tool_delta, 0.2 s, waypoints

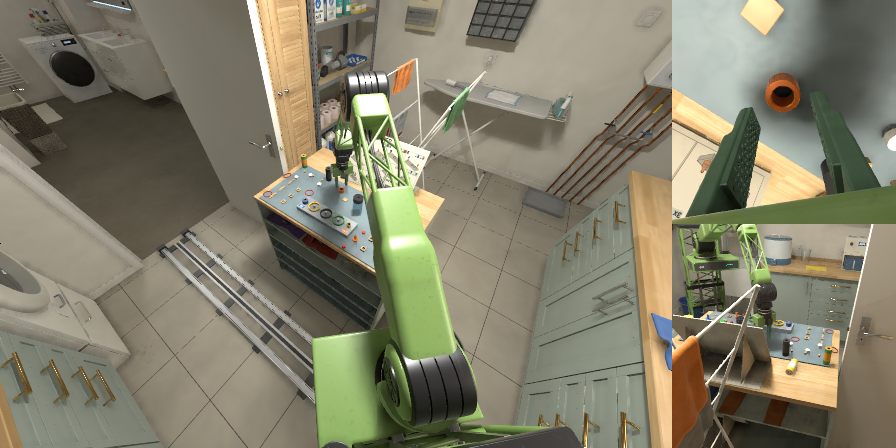R 30 861 1007, 0 100 0, -95 0 -31, 44. Base. Head -8 50. Camera 1759, 0 77 64, 100 0 0

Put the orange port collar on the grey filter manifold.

R500499509500500500500 B500500500 E501500
